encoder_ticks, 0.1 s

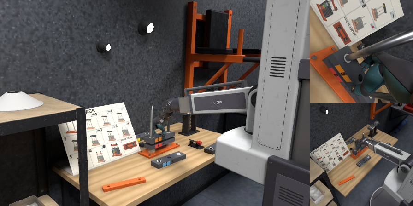R joints -2 76 60 -8 -38 -17, 688 0 92, 6 -31 -95, 96 29 -3, 49, tips 20 7 124, 24 72 123, 7 70 124, -8 29 64, -17 31 56. Torso joints 700. Base. Camera -400 883 586, 77 -60 -21, -61 -79 2
2030,2915,60,1956,1616,1854,49,20,7,124,24,72,123,7,70,124,-8,29,64,-17,31,56,700,0,0,2048

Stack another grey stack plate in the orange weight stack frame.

2029,2911,62,1955,1617,1856,34,17,39,117,22,52,118,6,51,116,-8,29,63,-16,31,57,700,0,0,2048
